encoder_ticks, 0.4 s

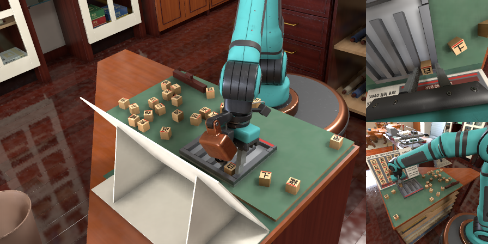R joints -44 15 103 -6 53 34, 610 501 759, 17 4 -98, -24 97 0, 39. Camera 1037 1113 1430, -36 -73 -58, -86 51 -9
1549,2223,3216,1977,2653,2430,39

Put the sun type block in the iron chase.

1549,2223,3215,1977,2655,2430,36
